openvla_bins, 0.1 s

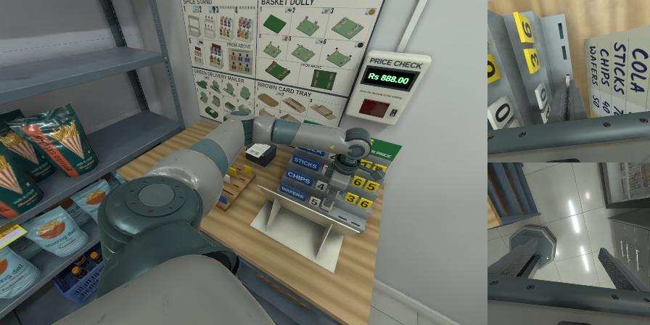R 551 346 38, 0 76 65, 54 55 -64, 128. L 308 145 691, 0 76 65, -54 54 -64, 5. Base. Head 57 41. Camera 639, 0 -76 -65

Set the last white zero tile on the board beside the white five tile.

128 128 128 128 128 128 255 128 131 131 128 128 128 0 128 128 128 128 128
